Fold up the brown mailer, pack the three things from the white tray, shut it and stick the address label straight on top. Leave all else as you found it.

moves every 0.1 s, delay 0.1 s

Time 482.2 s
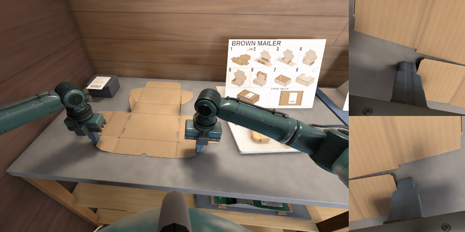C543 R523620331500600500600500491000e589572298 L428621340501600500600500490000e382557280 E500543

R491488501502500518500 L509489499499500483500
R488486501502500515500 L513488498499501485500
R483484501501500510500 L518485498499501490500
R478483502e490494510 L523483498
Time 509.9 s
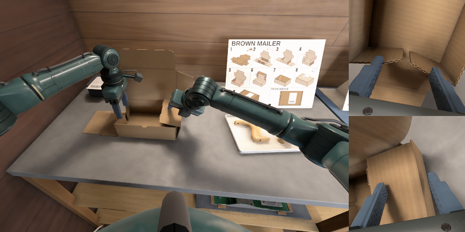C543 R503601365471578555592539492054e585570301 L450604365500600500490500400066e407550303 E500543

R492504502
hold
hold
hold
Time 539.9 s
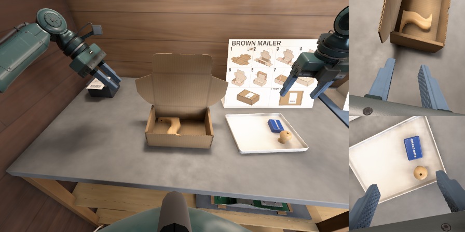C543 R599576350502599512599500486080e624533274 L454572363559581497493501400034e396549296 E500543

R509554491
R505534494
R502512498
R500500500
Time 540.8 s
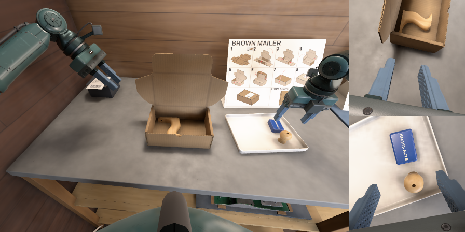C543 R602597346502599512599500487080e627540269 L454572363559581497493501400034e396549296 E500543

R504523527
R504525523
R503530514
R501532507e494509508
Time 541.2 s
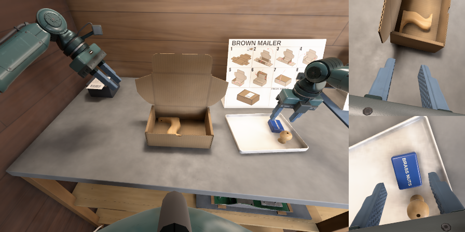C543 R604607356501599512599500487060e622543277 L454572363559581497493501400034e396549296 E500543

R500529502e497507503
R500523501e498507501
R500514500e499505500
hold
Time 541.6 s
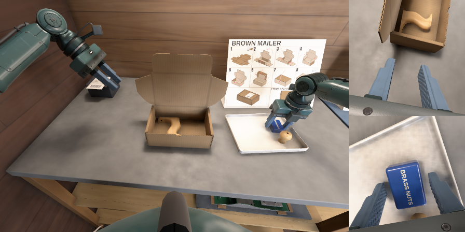C543 R604618357501599512599500487060e620547280 L454572363559581497493501400034e396549296 E500543

hold
R500499500
R500499500500500500460
R500500500500500500460
R500500500500500500460
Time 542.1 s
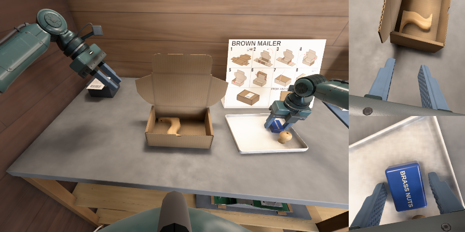C543 R604618357502599512599500487055e620547280 L454572363559581497493501400034e396549296 E500543

R500500500500500500460
R500500500500500500490
R500500500500500500490
R500500500500500500490
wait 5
R500478500
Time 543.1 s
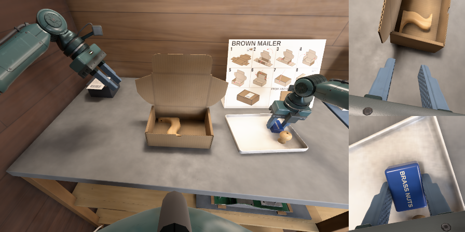C543 R604618357502599512599500487041e620547280 L454572363559581497493501400034e396549296 E500543

R497457499
R484450496
R470460491
R458472489e499488504
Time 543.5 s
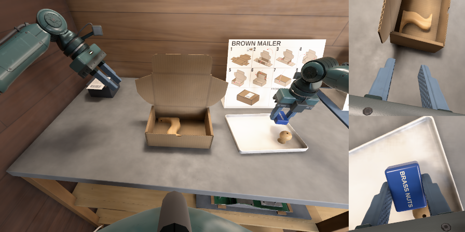C543 R600603356502599512599500487041e621543279 L454572363559581497493501400034e396549296 E500543

R451482488500499500500e494490508
R447489487e492493511
R446492486
R446492486500498501500
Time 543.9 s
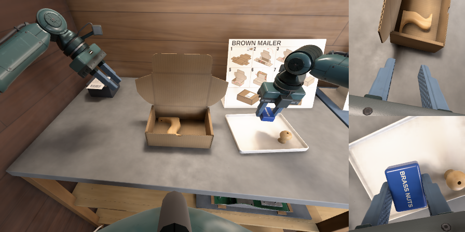C543 R580596351502599513599500488041e620539281 L454572363559581497493501400034e396549296 E500543

R447492486
R447492486499498500500
R447492487499498500500e480494521
R446492488e477493522
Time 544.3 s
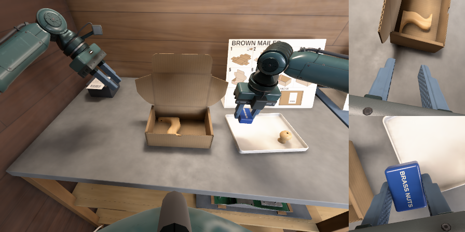C543 R558593345502599512600500490041e614538288 L454572363559581497493501400034e396549296 E500543

R446493489500499501500e473493523
R445497491500498500500
R445501496500498500500
R447507504
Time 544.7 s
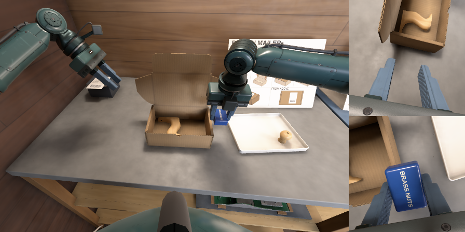C543 R535590341501599512600499493041e602535298 L454572363559581497493501400034e396549296 E500543

R452512509500499501500
R469509508
hold
hold
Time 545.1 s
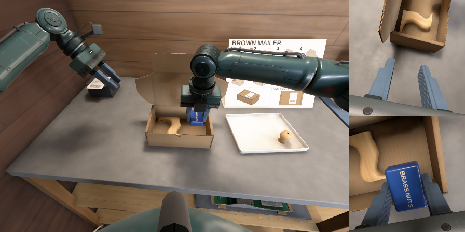C543 R519594344501599512600500493041e587537306 L454572362559581497494501400034e397549296 E500543

hold
hold
hold
R501512506
R501525511
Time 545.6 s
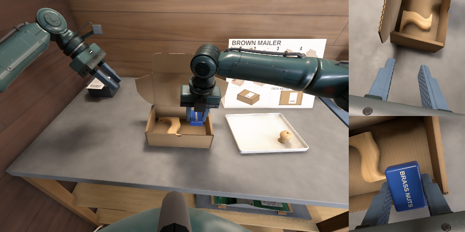C543 R519594344501599512600500494041e587537306 L454572363559581497493501400034e396549296 E500543

R501533510e495514502
R500532506e497511501
R500532503
R500533501
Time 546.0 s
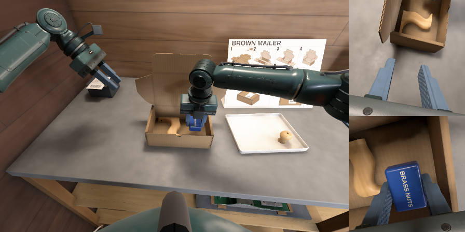C543 R520605348501599512600500494041e585542307 L454572363559581497493501400034e396549296 E500543

R500528500
R500521500
R500511500
R500504500500500500514
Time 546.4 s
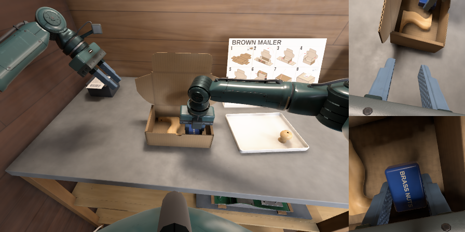C543 R520616348501599512600500494041e584548307 L454571363559581497494501400034e396548296 E500543

hold
hold
hold
hold
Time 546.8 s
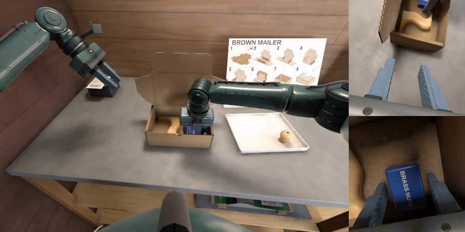C543 R520618348501599512600500494055e584548307 L454572363559581497493501400034e396548296 E500543

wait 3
R500478500
R500456500
R500444500e504472500
R504450498500500500507e505473498 Le500498500
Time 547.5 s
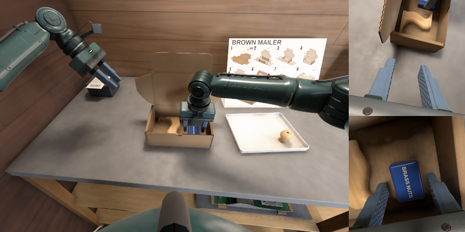C543 R520609348500599513600500493055e585545307 L454572363559581497493501400034e396548296 E500543

R523467495e521482491
R543487490e537492482
R556496489499501500500
R557498488
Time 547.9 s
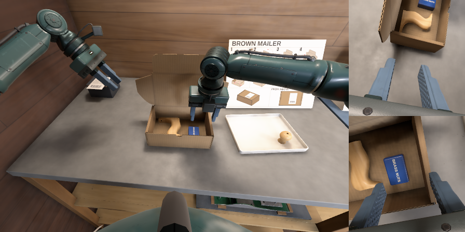C543 R529595346501599513600500493062e594537303 L454572363559581497493501400034e397549296 E500543

R556497488500501499500
R556498487
R556498488
R556498488499501500500e533500462
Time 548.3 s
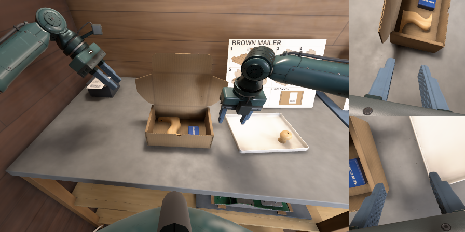C543 R552594341501599513600500492062e612538290 L454572363559581497493501400034e396549296 E500543

R556498488e530497460
R557497488500501500500
R557497488
R556497488
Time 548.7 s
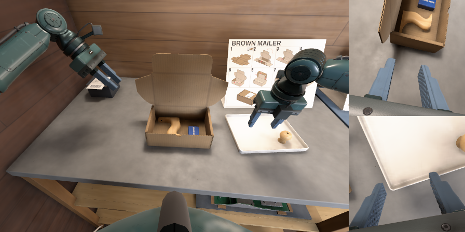C543 R575593336501599512600500491062e625538273 L454572363559581497493501400034e396549296 E500543

R556498487
R552498488500501499500
R534499493
R513499498
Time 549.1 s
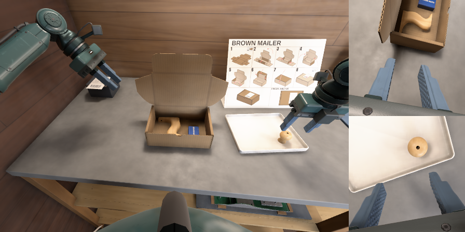C543 R598592330501599513600501491062e632539257 L454572363559581497493501400034e396549296 E500543

hold
hold
R502508511
R504516522
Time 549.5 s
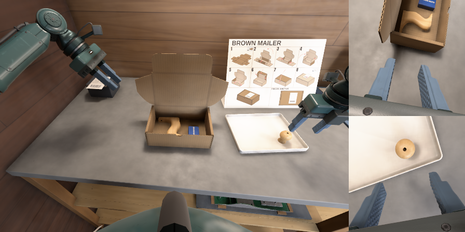C543 R601592330501599513600500490062e632539255 L454572363559581497493501400034e396549296 E500543

R504523527
R504526523
R503530514
R502532506e497504508
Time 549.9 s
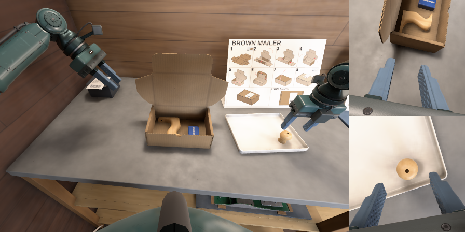C543 R603600339501599512600500490062e630541263 L454572362559581497493501400034e396549296 E500543

R500529502
R500522501
R500513500
R500505500
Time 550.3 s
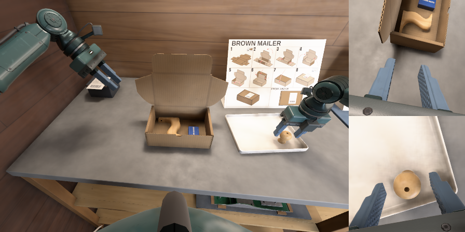C543 R603612341501599512600500490062e629543266 L454572363559581497493501400034e396549296 E500543

hold
hold
R500500500500500500460
R500500500500500500460
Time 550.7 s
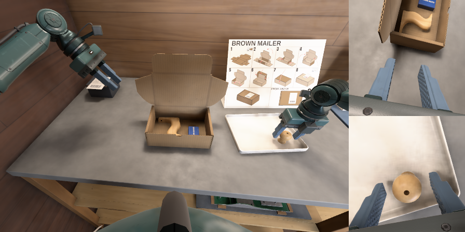C543 R603613341501599513600500490062e628543266 L454572363559581497493501400034e396549296 E500543

R500500500500500500460
R500500500500500500460
R500500500500500500460
R500500500500500500490
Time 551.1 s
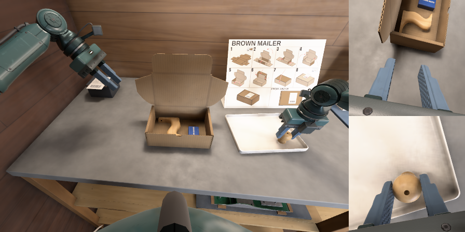C543 R603613341501599513600500490036e628543266 L454572363559581497493501400034e396549296 E500543

R500500500500500500490
R500500500500500500490
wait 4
R499477500
R496455500
R482449502
R466460504
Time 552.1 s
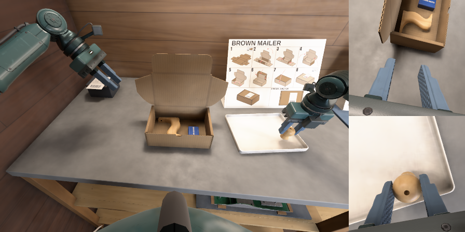C543 R602604341501599513600500490036e629541265 L454572362559581497493501400034e396549296 E500543

R453474508e487491526
R447484509e483491531
R443490509e480493533
R443491508500499501500e477496534
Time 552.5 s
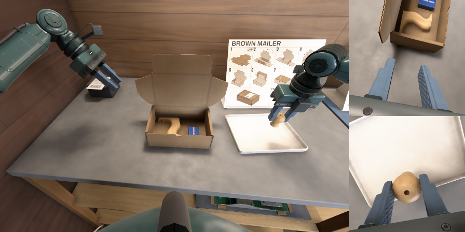C543 R585592344502599513600499490036e624538274 L454573363559581497493501400034e396549296 E500543

R443492508e474496534
R443493509500499501500e471493533
R443493509
R443491509500499500500
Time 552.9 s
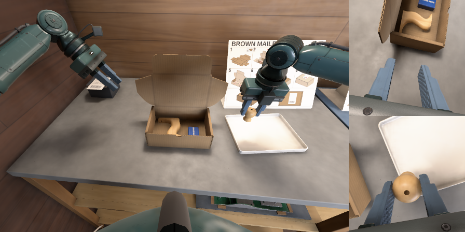C543 R562589347501599512600500491036e614535288 L454573363559581497493501400034e396549296 E500543

R443491509
R443494509500499500500
R443497510
R444501511e454497523
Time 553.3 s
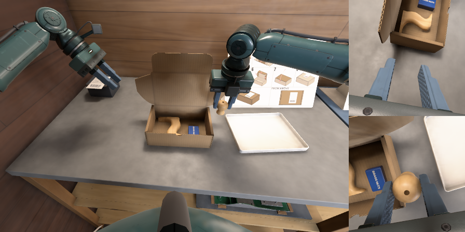C543 R538585351501599512600500492036e598533301 L454572363559581497493501400034e396548297 E500543

R445507513e452500520
R450511514e454505516
R468510509e470505509
R488504504
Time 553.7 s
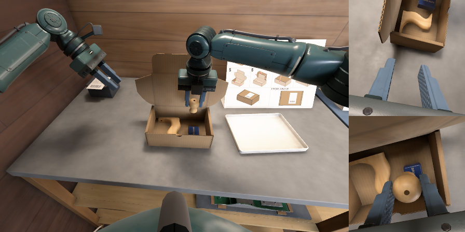C543 R516588356501599512600499492036e578534309 L454572363559581497493501400034e396549296 E500543

hold
hold
R501500500500499500500
hold
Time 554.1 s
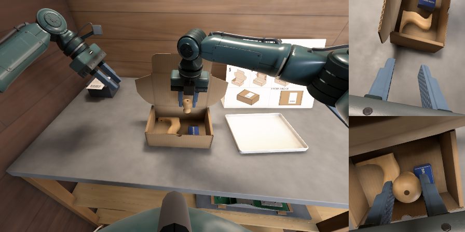C543 R513589357501599512600500493036e575534310 L454572363559581497493501400034e396549296 E500543

R501507503
R501518509
R500528511
R500533508
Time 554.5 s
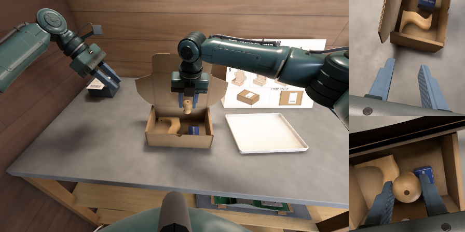C543 R513592359501599512600500493036e574536311 L454572363559581497493501400034e396549296 E500543

R500533504
R500533502
R500530501
R500525500500499500500e498509500
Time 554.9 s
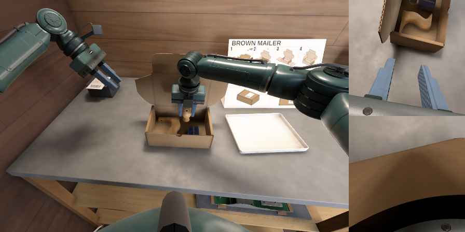C543 R513605361501599512600500493036e572543311 L454572363559581497493501400034e396549296 E500543

R500516500
R500507500
R500502500500500500514
hold
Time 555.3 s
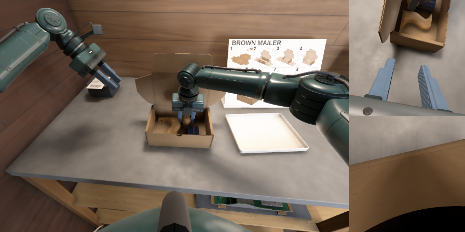C543 R513613361501599512600500494036e572546311 L454572363559581497494501400034e396549296 E500543

hold
hold
hold
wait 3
R500484498
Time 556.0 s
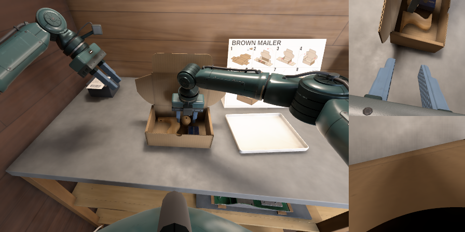C543 R513613361501599512600500494050e572546311 L454572363559581497493501400034e396549296 E500543

R500468495
R502460493
R505462490
R508463489
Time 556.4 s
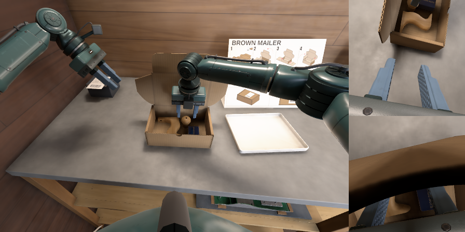C543 R513602360501599512600500494050e574541311 L454572363559581497493501400034e396549296 E500543

R510464488500498501484e517481495
R515467491504486504500e531483489
R521471493507473507500
R527478497509466508500
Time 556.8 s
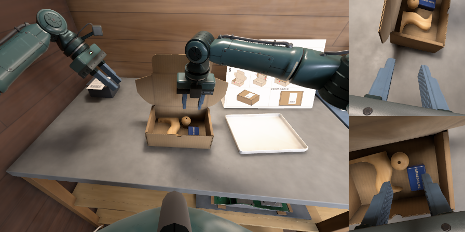C543 R517588355498599515600502502037e582534308 L454572363559581497493501400034e397549296 E500543

R531482500509465508500
R533487502509465508500
R534488502509464509500
R535489502509464509500
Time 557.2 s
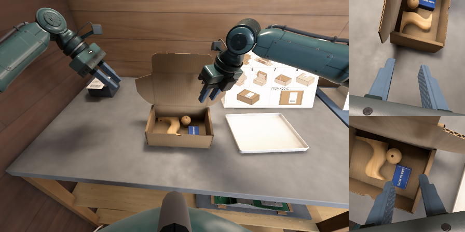C543 R529579355477595521586510550034e601536299 L454572363559581497493501400034e396549296 E500543

R535488502509465509500e527509477 L501500501
R534488502509465508500e520507481 L505500507499500500500
R533489504510464508500e512506488 L509500514
R528491513510464509500 L511501518498500500500
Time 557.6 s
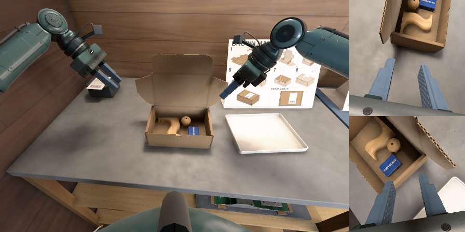C543 R544575355455588515550511586034e613540289 L454572364559581497494500400034e398549297 E500543

R521492523509466508500 L511500519
R511496531506478505500 L511500518499500500500
R505499534 L510500517499499500500
R502500523 L507500510
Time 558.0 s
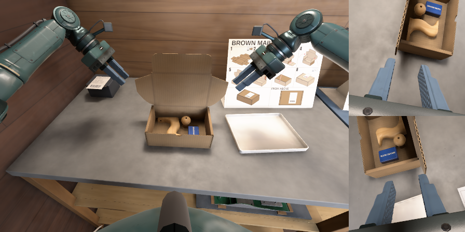C543 R553571363441581502507503600034e608542293 L459572371559581495493498400034e407546303 E500543

R500501509
hold
hold
hold
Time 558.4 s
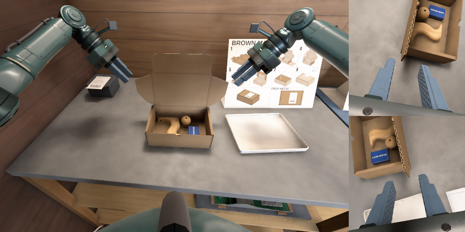C543 R553571369441581502506502600034e603542297 L461572374559581495494498400034e411545305 E500543

hold
R492506501500500506500 L509506501499500494500
R484512501500500511488 L517512501499500490488
R480518501500500508500 L520518500499500492500
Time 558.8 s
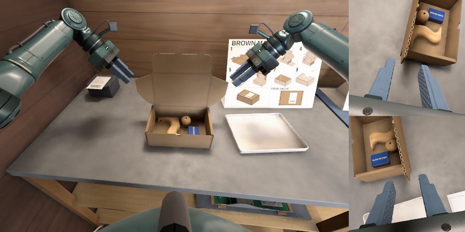C543 R551573370437578502506503600034e603543298 L463574374563577494494497400033e411546306 E500543

R482517501500500503468 L518518499500501497471
R488511500 L511511499
L504504500
hold
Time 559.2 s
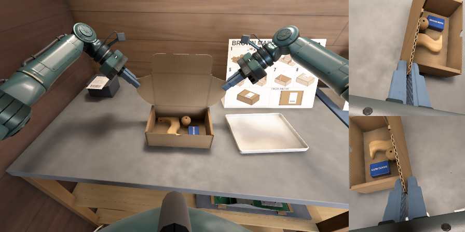C543 R545578370433574502506503600003e602548298 L469579374567574494493497400003e413551306 E500543

hold
hold
R500501499501502500500e505498497 L500500499500498500500
R500501496502510500500e518500486 L499500495501489500500
R499501491503520500500e530500476 L499500491502480500500
